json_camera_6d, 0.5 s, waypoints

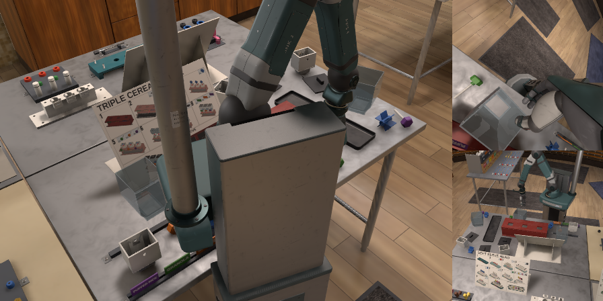R 273 -21 1252, -37 33 87, 38 91 -18, 28, tips 15 25 124, 21 68 125, 4 68 125. Base. Camera 1811, -4 -75 -66
{"arm": {"position": [0.273, -0.021, 1.252], "rotation": [0.849, -0.260, 0.459, 0.377, 0.908, -0.182], "gripper": 0.028, "thumb": [0.015, 0.025, 0.124], "index": [0.021, 0.068, 0.125], "middle": [0.004, 0.068, 0.125]}, "base": [0.000, 0.000, 0.000]}

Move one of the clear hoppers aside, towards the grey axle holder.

{"arm": {"position": [0.276, 0.026, 1.298], "rotation": [0.844, -0.262, 0.468, 0.382, 0.906, -0.181], "gripper": 0.028, "thumb": [0.015, 0.025, 0.124], "index": [0.021, 0.069, 0.126], "middle": [0.004, 0.068, 0.125]}, "base": [0.000, 0.000, 0.000]}
